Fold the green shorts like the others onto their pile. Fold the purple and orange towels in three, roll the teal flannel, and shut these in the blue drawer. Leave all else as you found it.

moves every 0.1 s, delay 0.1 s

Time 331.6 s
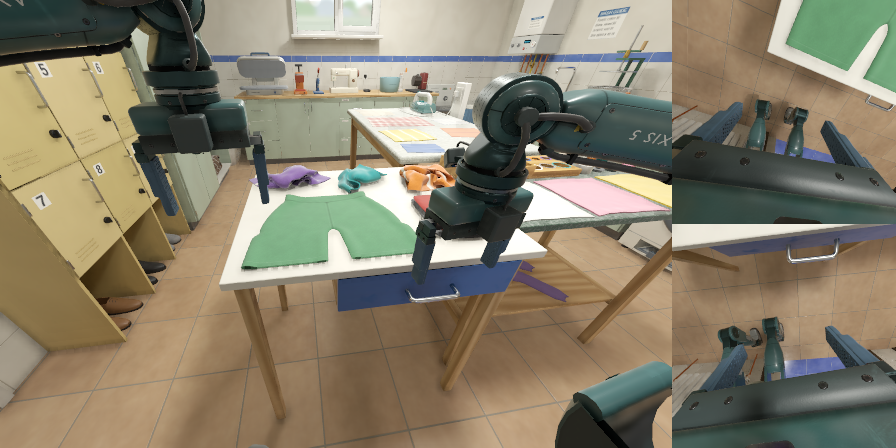C534 R543563319500600501596500527110e613519296 L458539329500600500596500528110e407498275 E484534

hold
R503499501 L491503493
R508498502 L478507483
R511497503 L468510475
R512497503 L465511473
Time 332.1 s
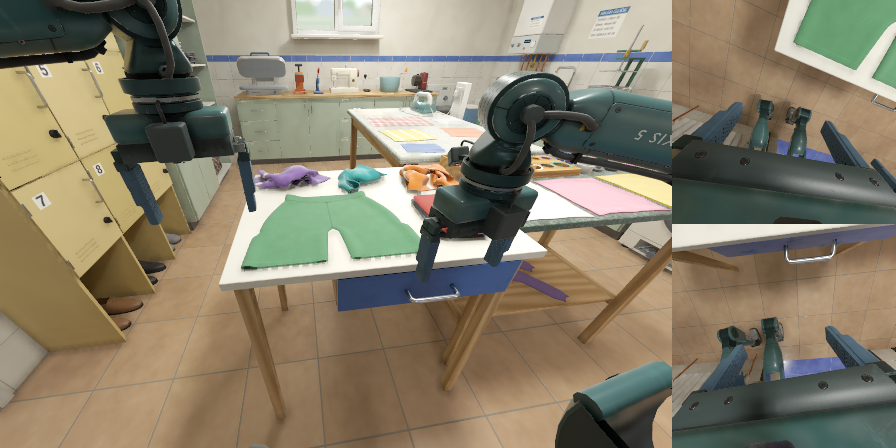C534 R545562319500600501596500527110e614520295 L452541325500600501596500528110e403499273 E484534

R513498503 L465511473e466508472
R513498503 L465511473e469508470
R512497503 L466511473
R512497504 L466512473
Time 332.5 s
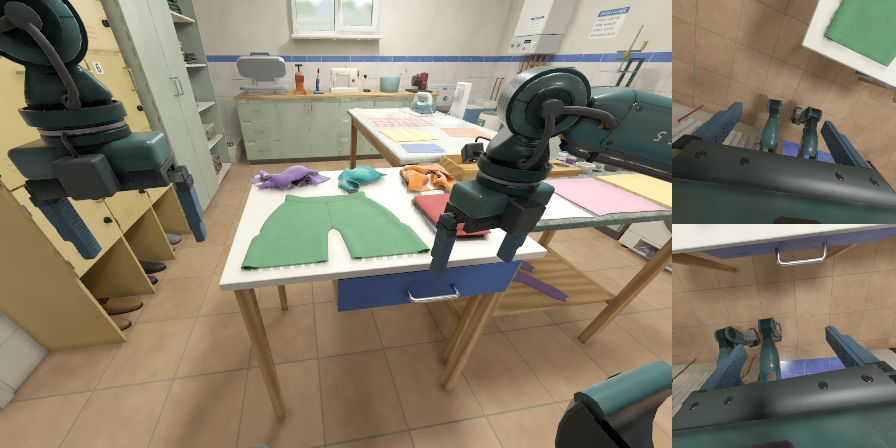C534 R550561321500600501596500526110e617522292 L438546313500600501596500528110e388502261 E484534

R512497504 L465511473
R512498503 L466511473
R512497503 L466511474e479515465
R512497503 L466511473
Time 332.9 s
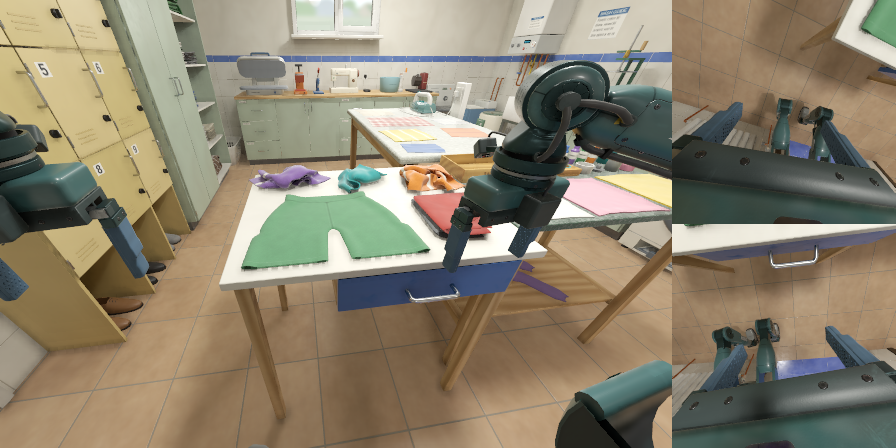C534 R555560322500600501596500526110e619525289 L424551302500600501596499527110e377509248 E484534

R512497504 L466511473
R513498503 L465511473
R513498503500500500500 L465511473
R512497503 L466511473
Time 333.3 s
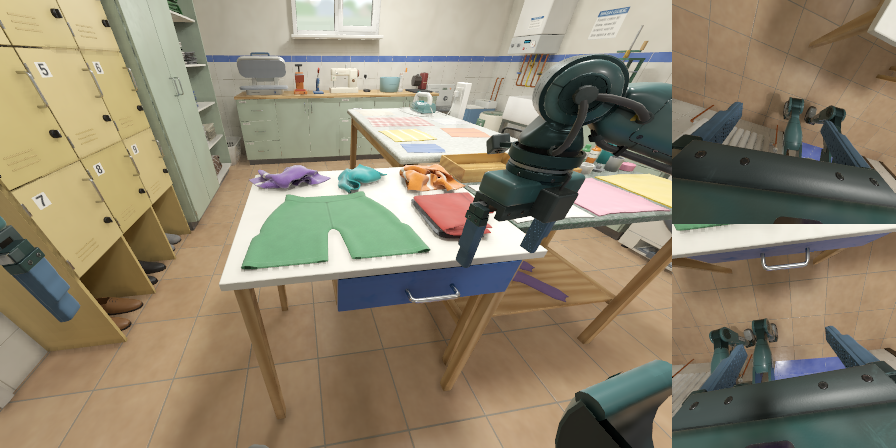C534 R561559324500600501596500526110e621527287 L409556291500600501596499527110e369517232 E484534

R509498503 L475509480
L488504491
hold
R500500500
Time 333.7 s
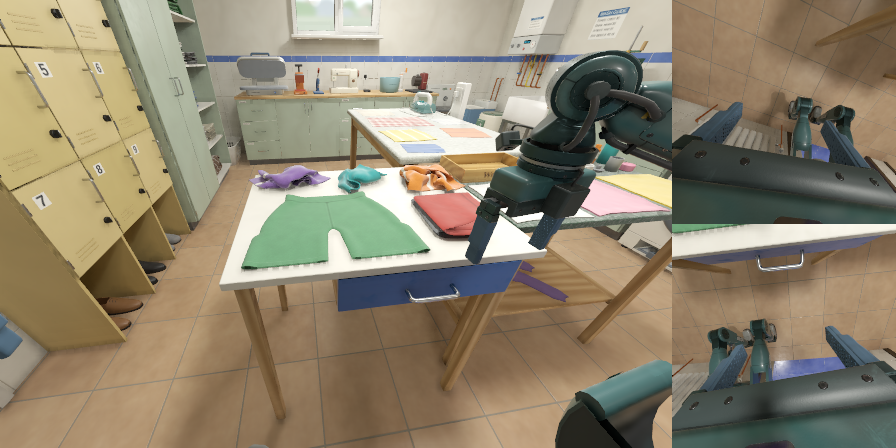C534 R564558325500600501596500526110e622529285 L401558284500600500596499527110e366525221 E484534

hold
hold
hold
R500496500e500495499 L500496500e500494499
R500490500e500489499 L500490500e500488499
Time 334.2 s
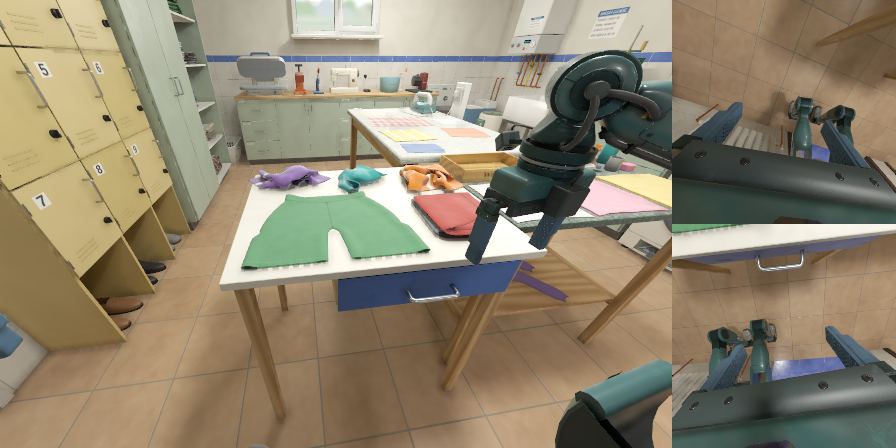C534 R564558324500600501596500526110e622529285 L401558284500600500596500527110e366525221 E484534

R500483500e500482499 L500483500e500482499
R500478500e500479500 L500478500e500479500
R500472500e499476501 L500473500e500476501
R500473500e499476501 L500473500e500476501
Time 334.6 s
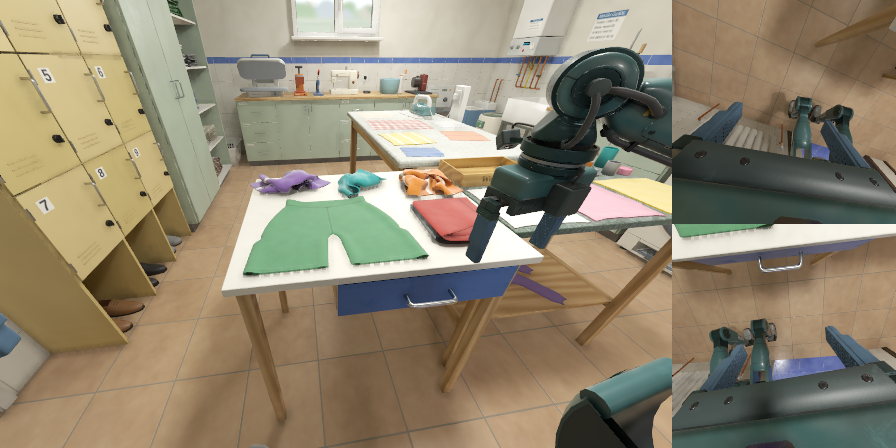C534 R564558324500600501596500526110e622528285 L401558284500600500596500527110e366524221 E484534

R500477500e500478500 L500476500e500477500
R500479500e500479500 L500479500e500479500
R500480500e500480500 L500481500e500480500
R500480500e500480500 L500480500e500480500
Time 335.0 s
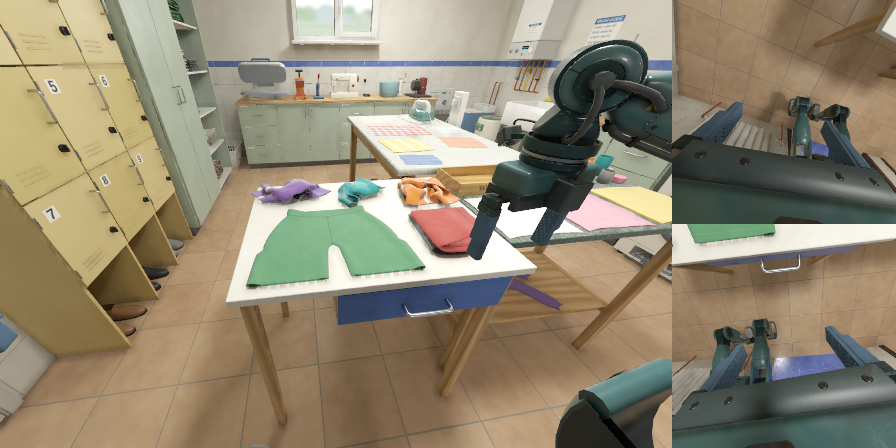C534 R564556325500600501596500526110e621528286 L401556284500600500596500527110e366524221 E484534

R500480500e500480500 L500479500e500480500
R500481500e500480499 L500481500e500480500
R500481500e500481500 L500482500e500481500
R500482500e500481500 L500482500e500481500
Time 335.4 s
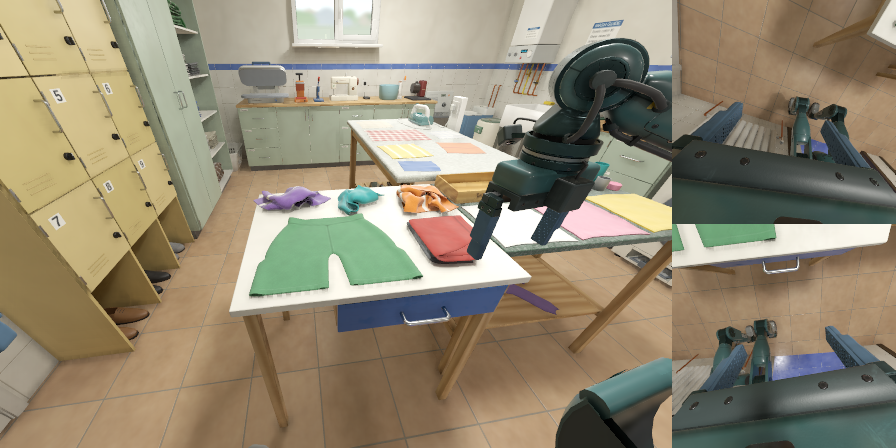C534 R564556325500600501596500526110e621527285 L401556284500600500596500527110e366524221 E484534

R500481500e500480500 L500480500e500480500
R500480500e500480500 L500480500e500480499
R500481500e500481500 L500481500e500481500
R500486500e501483499 L500486500e499483499
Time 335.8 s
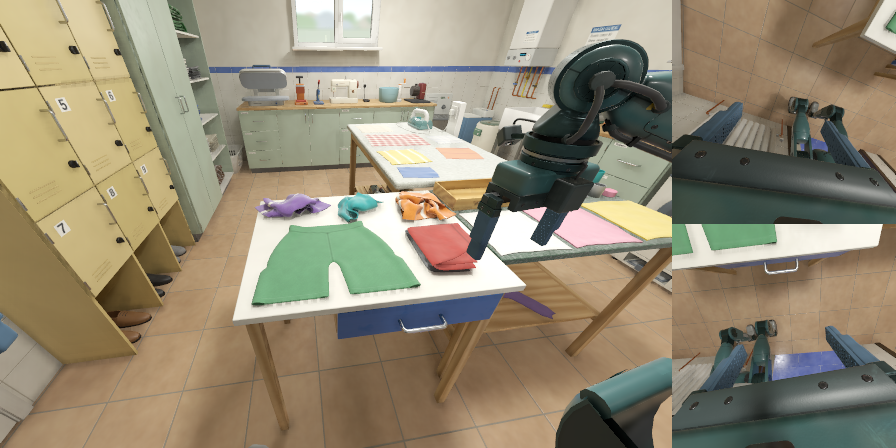C534 R564556325500600501596500526110e621527285 L401556284500600500596500527110e366524221 E484534

R500492500e501487499 L500492500e499487499
L500497500
hold
hold
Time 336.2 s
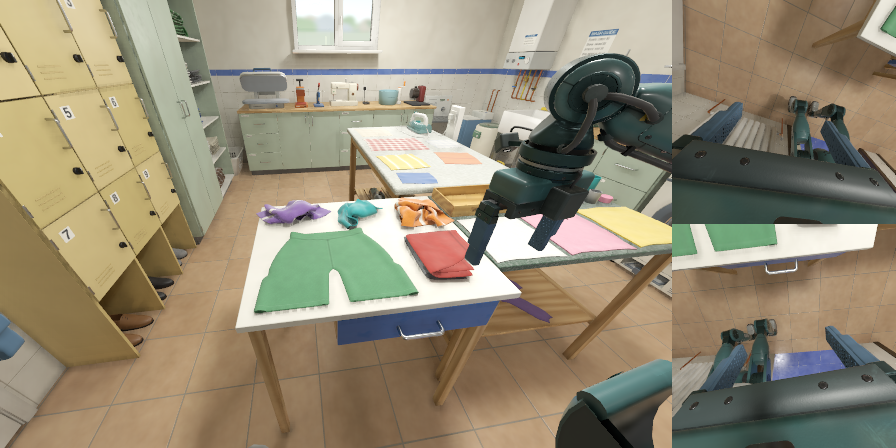C534 R564559324500600501596500526110e622529285 L401559284500600500596500527110e366525221 E484534

hold
hold
R500499500 B502499499
B506494497
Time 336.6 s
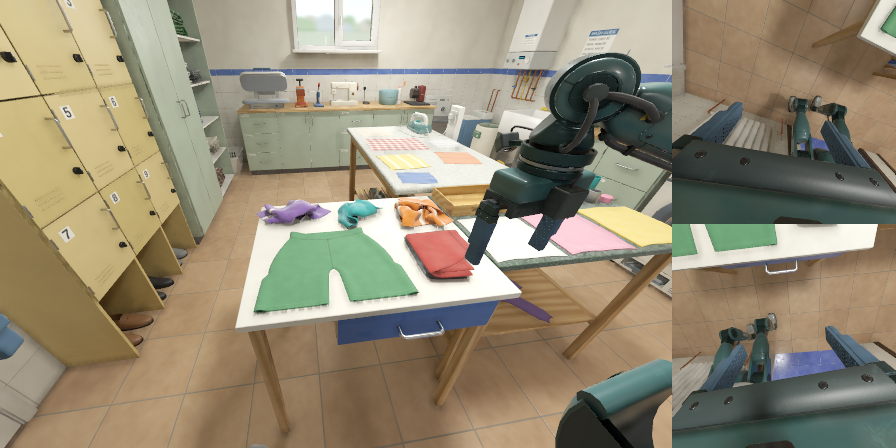C534 R564559324500600501596500526110e622529285 L401559284500600500596500527110e366525221 E484534

B513488495
B520481492
B527476489
B532471487
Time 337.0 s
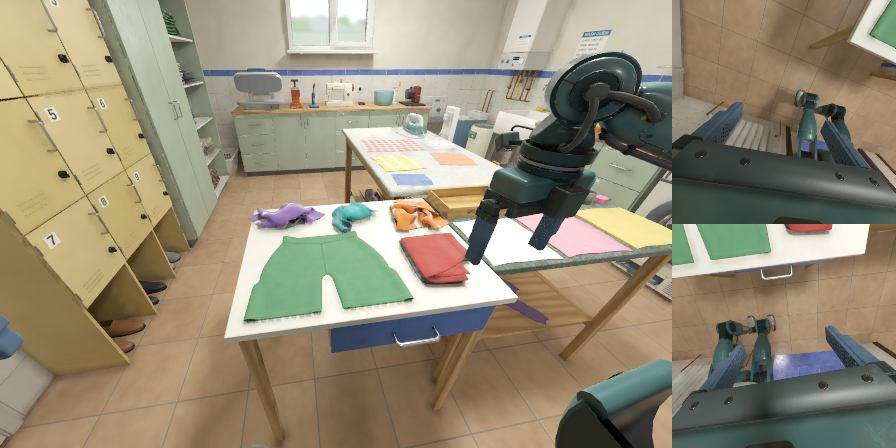C533 R564558324500600501596500526110e621529284 L401559284500600500596500527110e366525219 E484534

B536467486
B539465484
B541463483
B541463483
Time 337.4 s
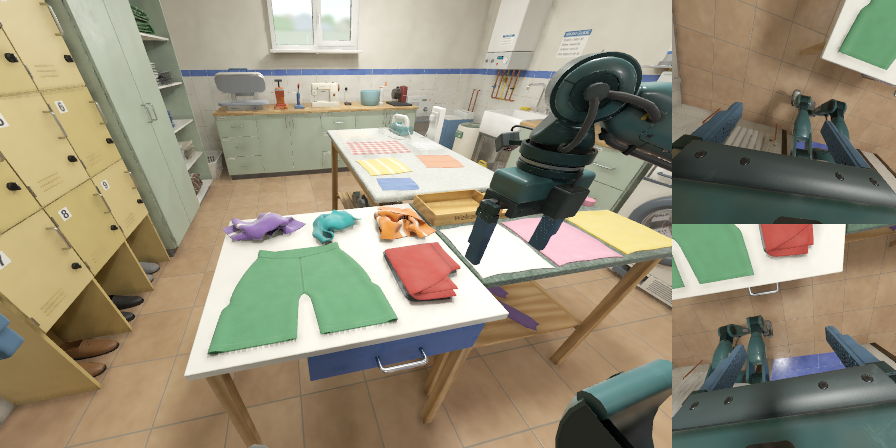C534 R564559324500600501596500526110e620529283 L401559284500600500596500527110e365525217 E484534

B540463484
B538465485
B535468486
B530473487
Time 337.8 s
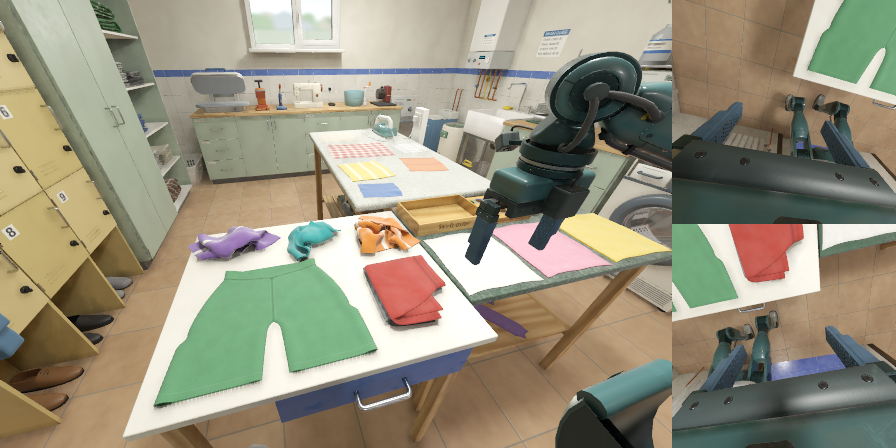C534 R564559324500600501596500526110e620528283 L401559284500600500596500527110e365525218 E484534

B524478490
B518484493
B512490495
hold
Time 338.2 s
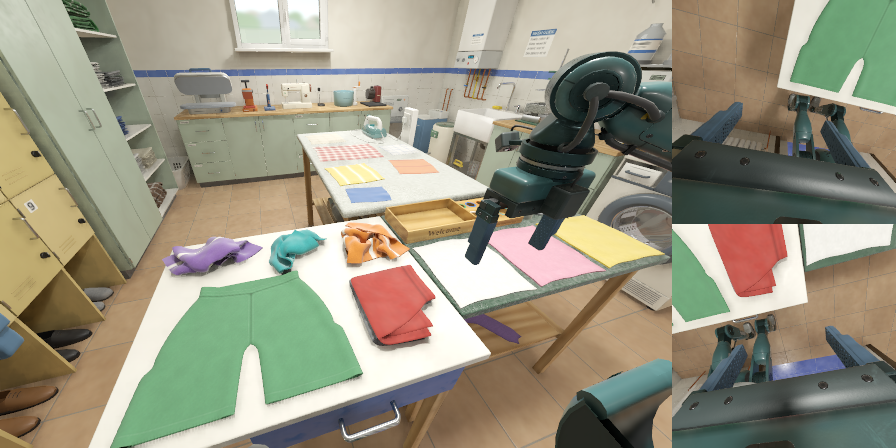C534 R563559324500600501596500526110e621528284 L401559284500600500596500527110e366525220 E484534

hold
hold
hold
hold
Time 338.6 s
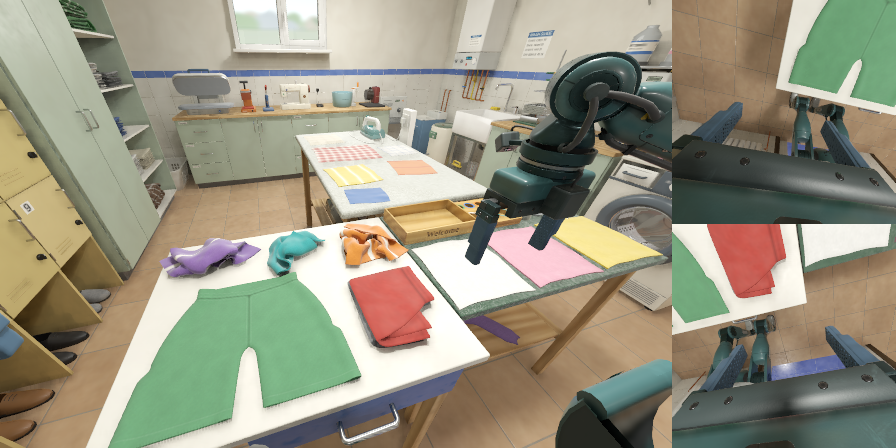C533 R564558324500600501596500526110e622529285 L401559284500600500596500527110e366525221 E484534

E503503
E518520
E540546
E559567
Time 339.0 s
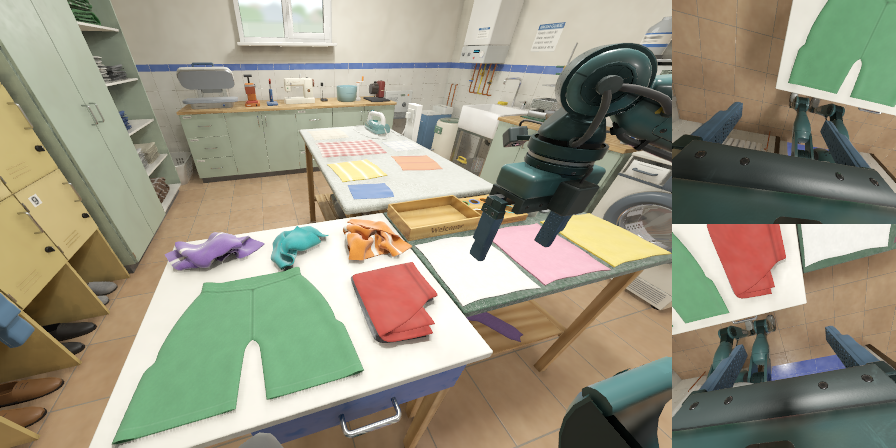C536 R567558323500600501597500523110e623528281 L403558288500600500597500524110e366524226 E486536

E560570
E543550
hold
hold
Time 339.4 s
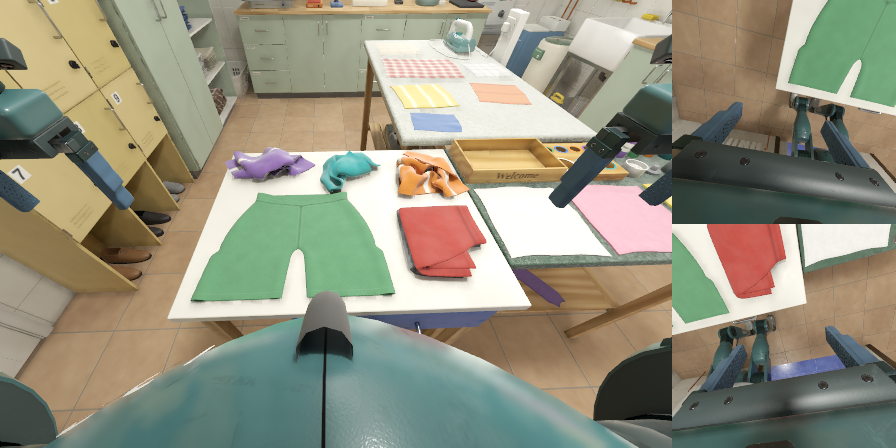C550 R585553309500600501600500501110e631523256 L418554311500600500600500502110e368520259 E499550

hold
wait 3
B500500501
B499497507
B499492520
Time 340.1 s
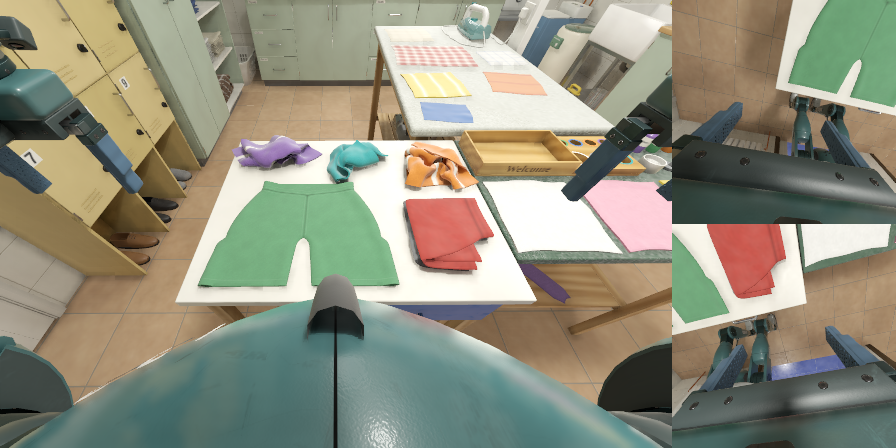C552 R586553308500600501600500499110e632523254 L419553313500600500600500500110e368519261 E500552

B498485535
B498479548
B498474559
B498470568
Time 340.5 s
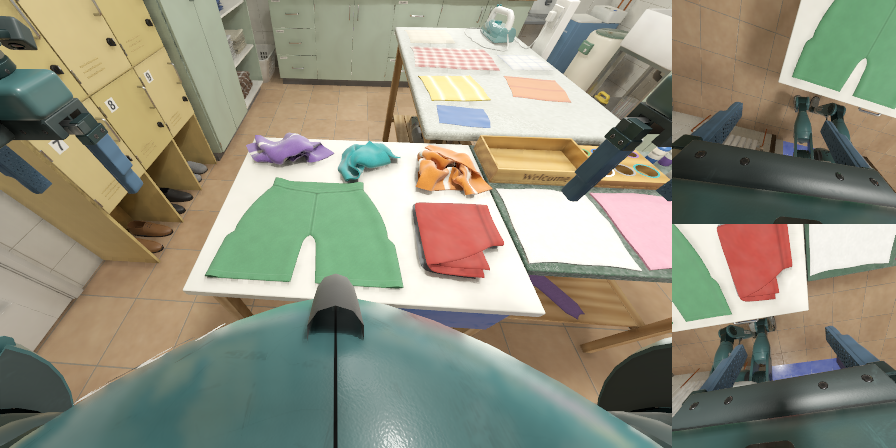C552 R586553308500600501600500499110e632523254 L419553313500600500600500500110e369519261 E500552

B498467574
B498466577
B498467576
B498468573
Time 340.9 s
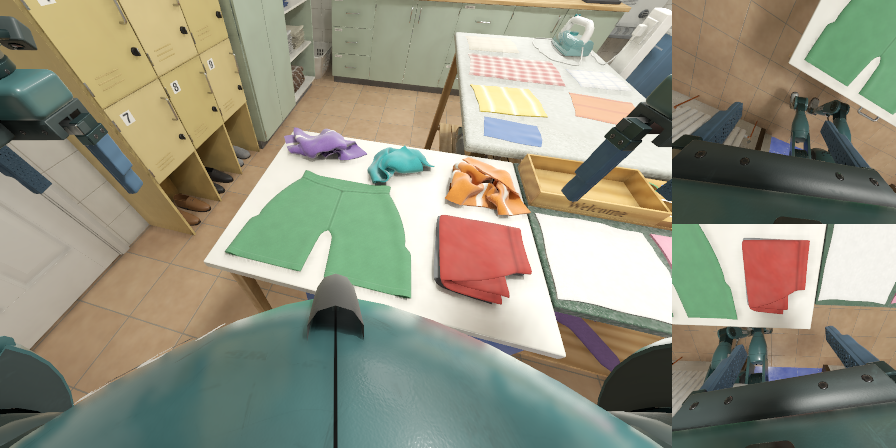C552 R586553308500600501600500499110e632523255 L419553313500600500600500500110e368519261 E500552

B498471567
B498475558
B498480547
B499485534
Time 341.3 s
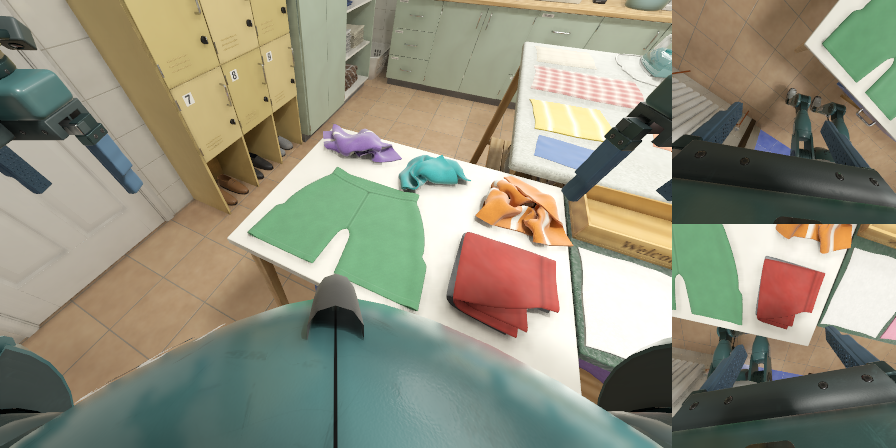C552 R586553308500600501600500499110e632523254 L419553313500600500600500500110e368519261 E500552

B499492519
hold
hold
hold
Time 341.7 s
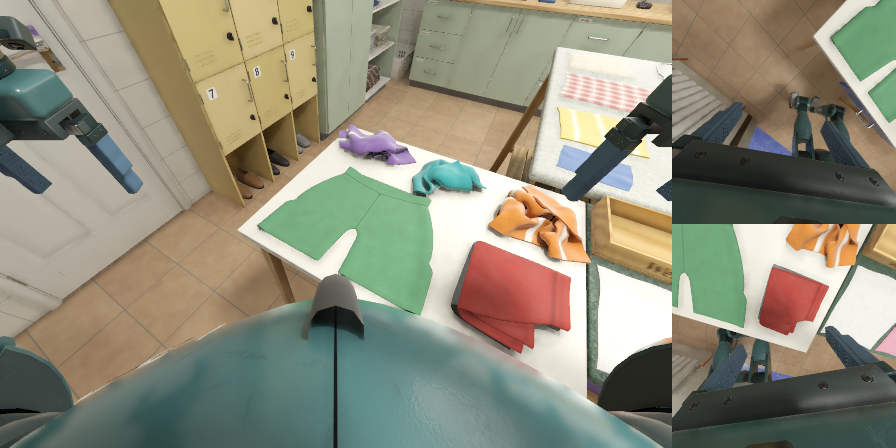C552 R586553308500600501600500499110e632523254 L419553313500600500600500500110e368519261 E500552

hold
hold
hold
R499501502500501500460 L509501500500501500460
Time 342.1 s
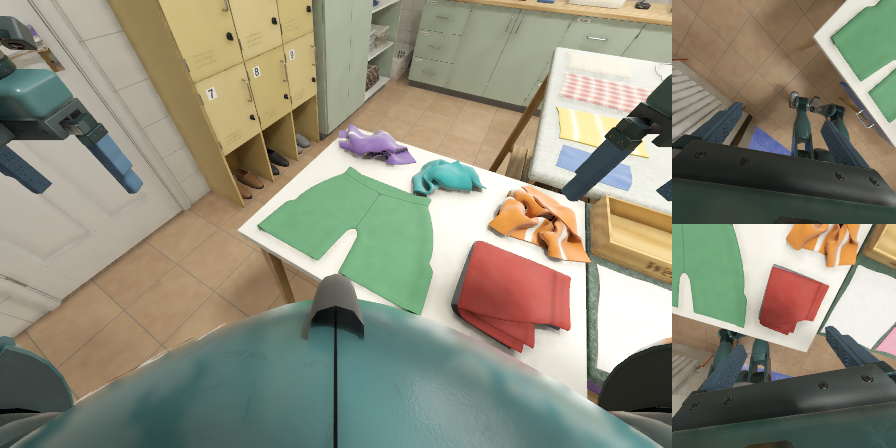C552 R586553308500600501600500499110e632523254 L419553313500600500600500500110e368519261 E500552

R497502504500502500460 L521502500500502500460
R496504507500503500460 L534503501500504500460
R494505509500504500460 L542505501500504500460
R493507511500505500460 L549508500500505500460e520480532
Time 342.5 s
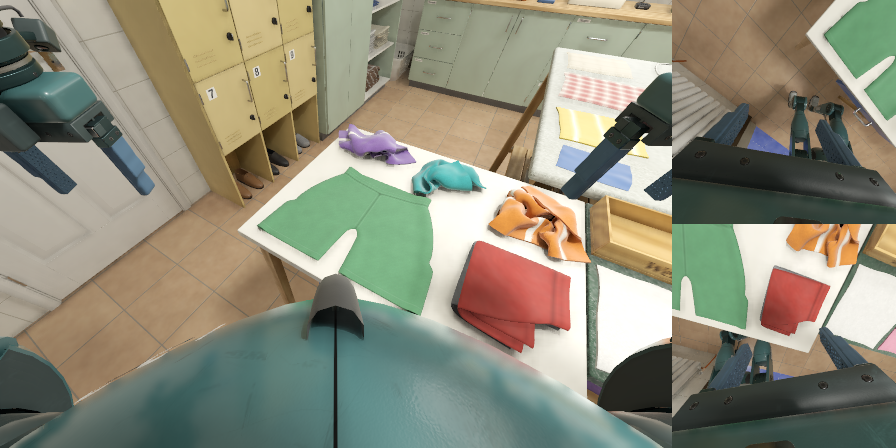C552 R585554309500600501600500497091e631522256 L427554313500600500600500498089e371516266 E500552

R492510513500506500500 L554510500500506500500e525479536
R491512515500506500500 L555511500500506499500e529481537
R491513517500506500500 L554512500500506499500e532485537
R490514518500506500500 L551514500500506499500e535487536
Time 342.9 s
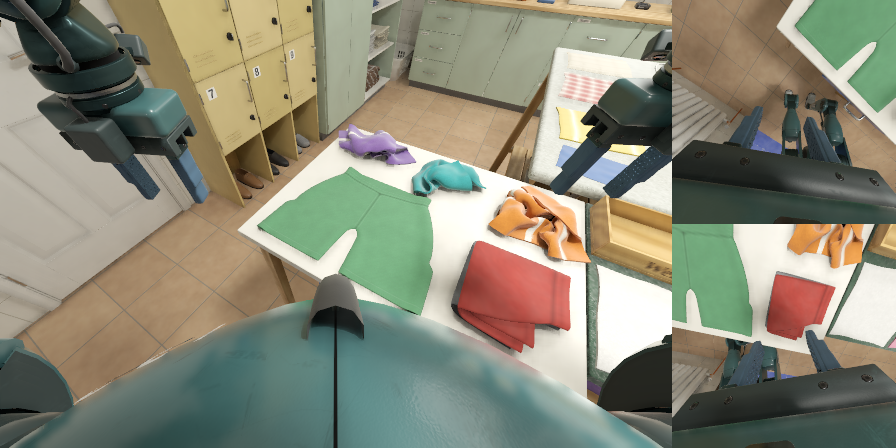C552 R582558315500600500599500489055e630520260 L448558313500600500599500490053e381508281 E500552

R490515518500506500500 L550516499500506499500
R490517519500506500500 L549517499500506499500
R490518519500506500500 L548518499500506500500
R490519520501506500500 L547518499500506500500e543498528
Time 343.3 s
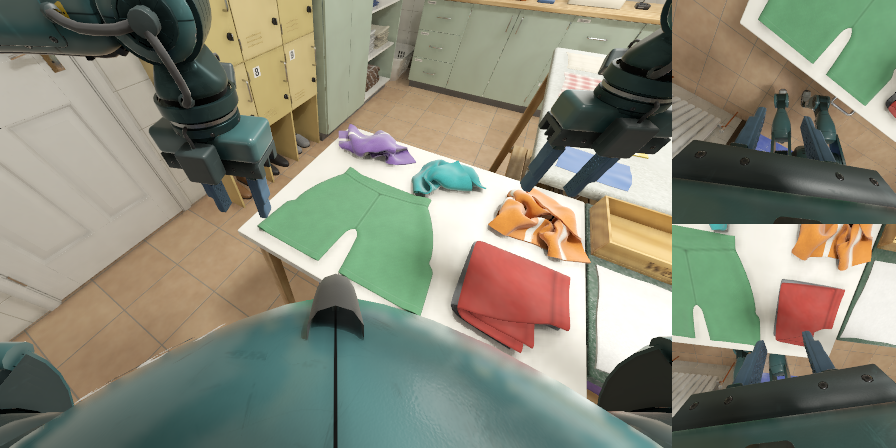C552 R578564322501600500598499480051e627518267 L469564313500600500598500481049e396504296 E500552

R490520521501506500500 L546519498500506499500e543500524
R489521522500506501500 L544521497500506499500e542503521
R488521523500506501500 L542522497500506499500
R489522523501505500500 L541522497501506499500
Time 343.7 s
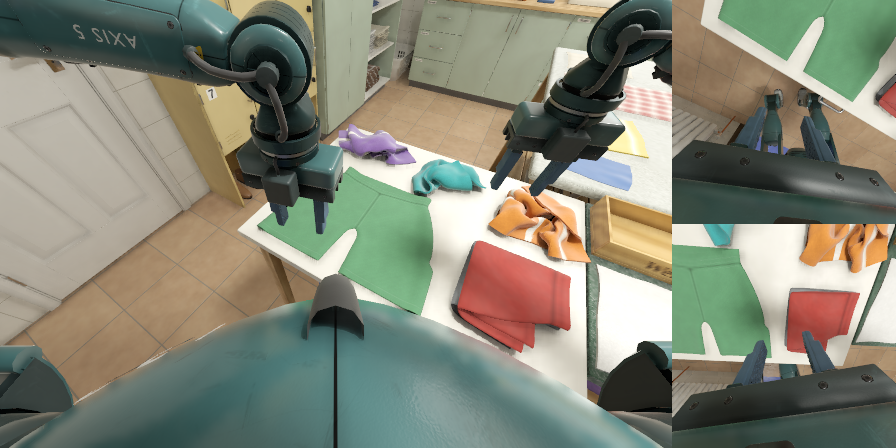C552 R574572331500600500596500472051e623517276 L488572312500600500596500473049e415504307 E500552

R489523523501505500500e486499522 L540522497501506499500
R488523524500506500500 L539523496500506500500
R488523525500506500500 L538524495500506500500
R488524525501506500500 L536525495500506499500
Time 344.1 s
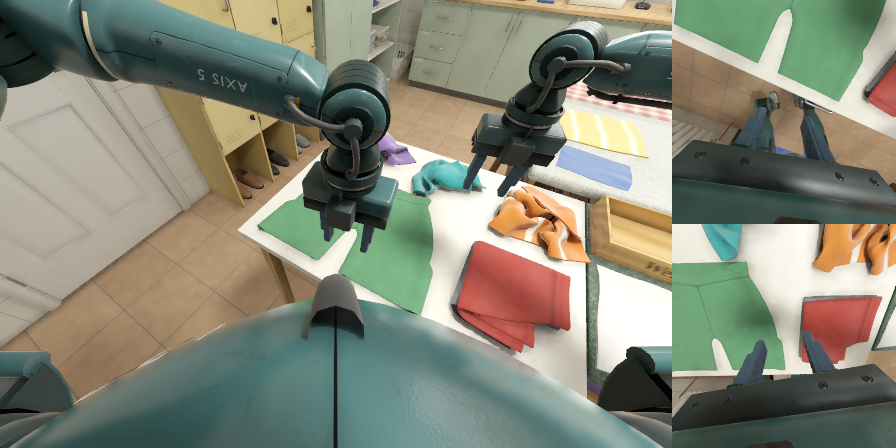C552 R569582341500600500593500464051e617517285 L505582310500600500593500464049e433509313 E500552

R488525525501506500500 L535525495500506499500
R487525525501506500500 L534525494500506499500
R487527527500505501500 L532526493500505500500
R486529529500505501500 L530530493500505500500
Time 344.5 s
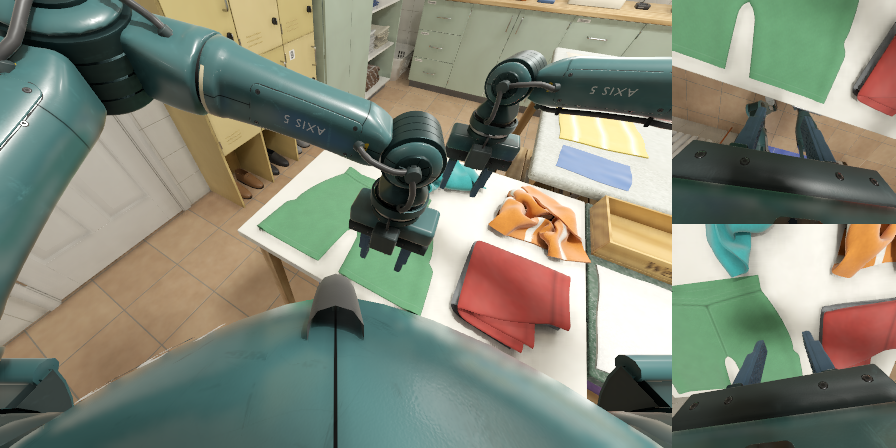C552 R564592351500600500590499456051e610520295 L520592308500600500590500456049e449516315 E500552

R486532530501505500500 L529533493500505499500e533519497
R486532529501505500500 L526532494501505499500
R488530527501504500500 L522530494501504499500
R490524522501503500500 L516524495500503500500
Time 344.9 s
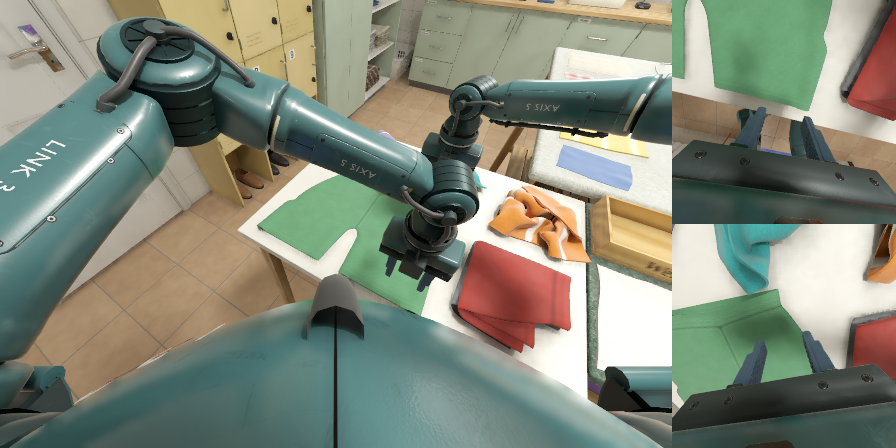C552 R559605363500600499587500450051e599527305 L532605305500600500587500450049e462524314 E500552

R493518516501502500500 L511517497500502500500
R496509509 L506509499
R499503503
L500500500
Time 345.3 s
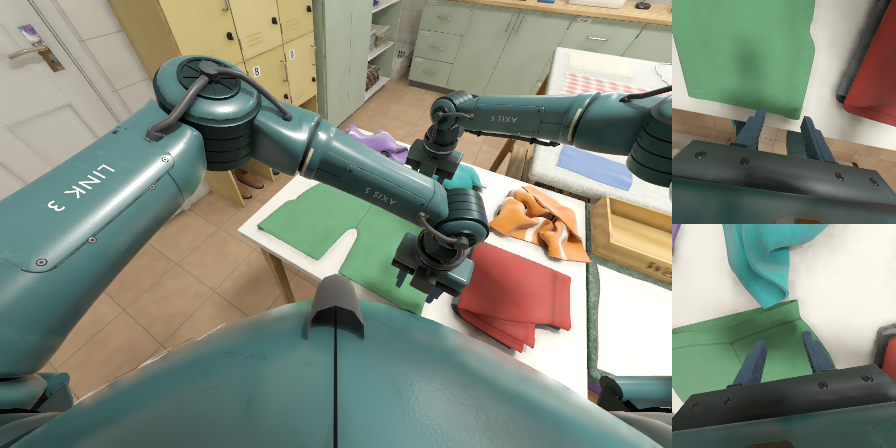C552 R556613370500600500585500447051e591533310 L537613304500600500585500447049e469529313 E500552

hold
R501501500 L500501500
R501505502 L500505501
R501510504e495504503 L500511502
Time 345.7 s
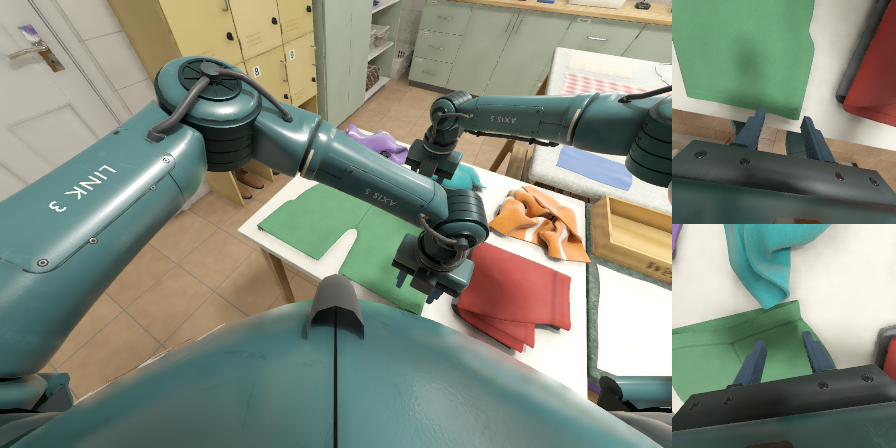C552 R556613370500600500585500447051e591533310 L537613304500600500585500447049e469529313 E500552

R500513505e492505504 L501513503
R501514505 L501514502
R500514505 L501514502500501499500
R501512504500501500500 L501513502
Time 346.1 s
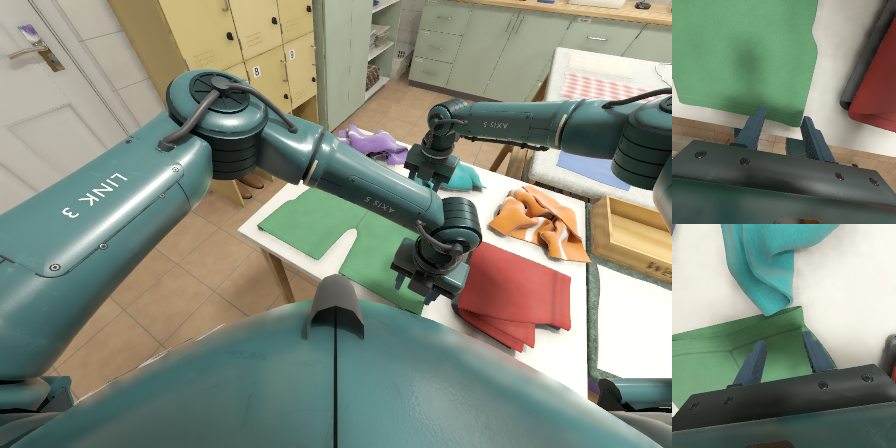C552 R556618372500600500585500447051e589535311 L537618305500600500585500447049e469532313 E500552

R501508502e497505501 L500508501e498511501
R500503501
hold
hold
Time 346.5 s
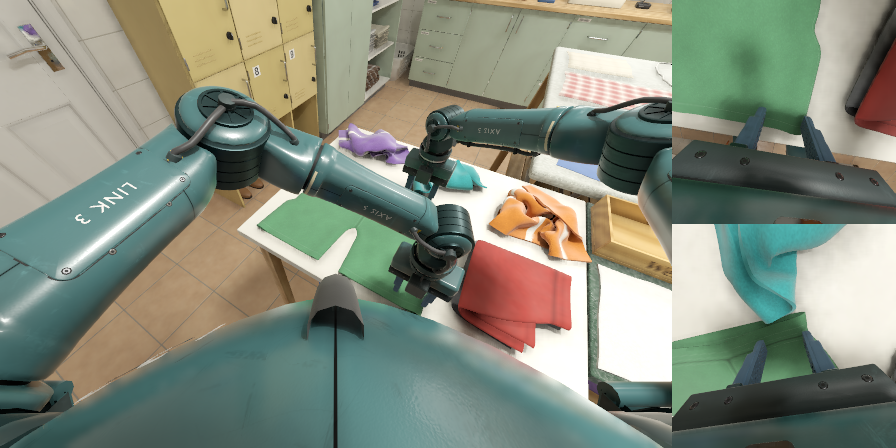C552 R556621373500600500585500447051e587537311 L538621305501600500584499446049e469536313 E500552

hold
R500501500 L500502501
R500503500 L500504501
R500505500 L501505500
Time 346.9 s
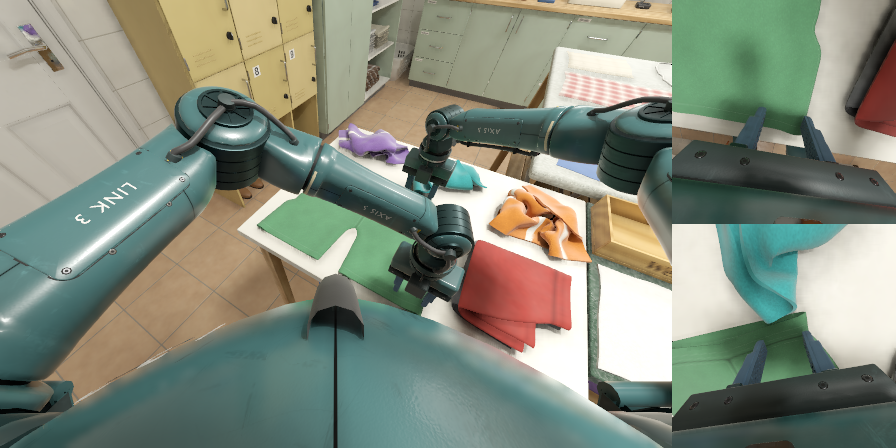C552 R556621373500600500585500447051e587537312 L537622305501600500584500447049e469536313 E500552

R500505501 L501504500
R500505500 L500504500
R500505500 L500504500500499500500e498509500
R500505500 L500504500e498512500
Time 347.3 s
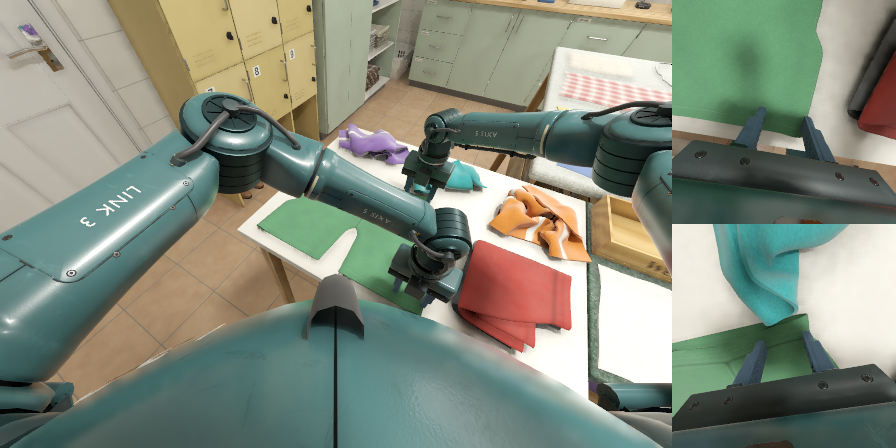C552 R556623373500600500585500447051e586538312 L538623305501600500584500446049e469537313 E500552

R500504500 L500504500e498511500
R500504500 L500505500
R500504500 L500505500
R500500500 L500500500
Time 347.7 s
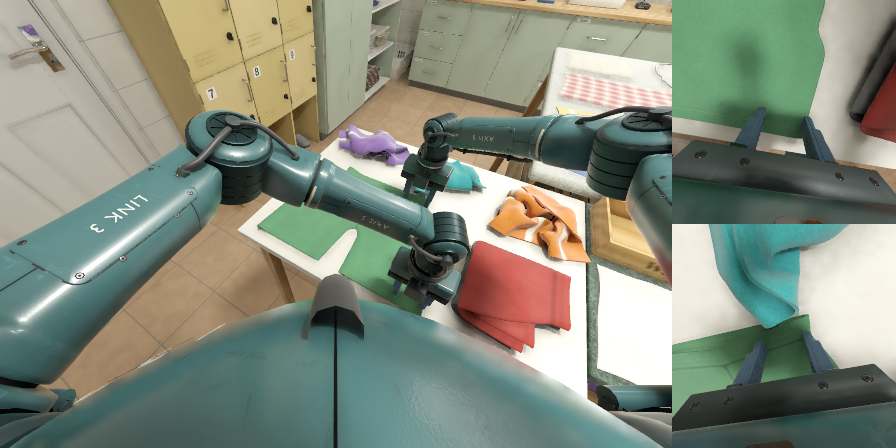C552 R556626373500600500585500447051e586540312 L538625305500600500585500447049e469542313 E500552

hold
R500499500
hold
hold
hold
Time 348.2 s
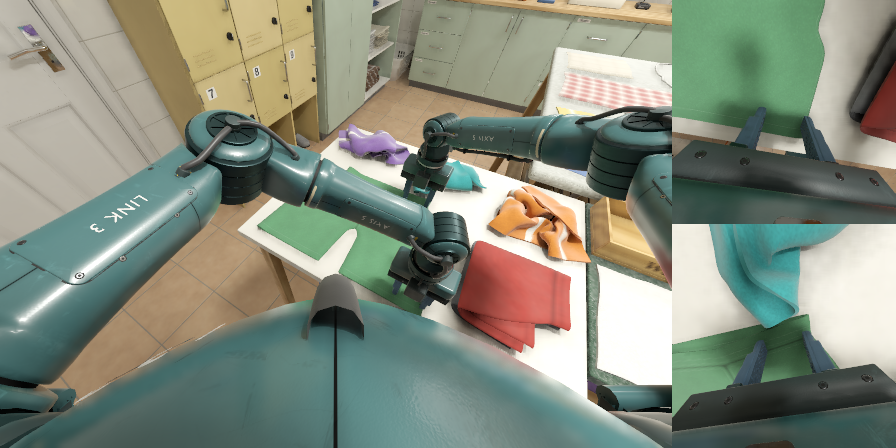C552 R556625373500600500585500447051e586540312 L538625305500600500585500447049e469542313 E500552

hold
R500501500 L500501500
R500503500 L500502500
R500504500
R500504500 L500502500
R500504500 L500503500
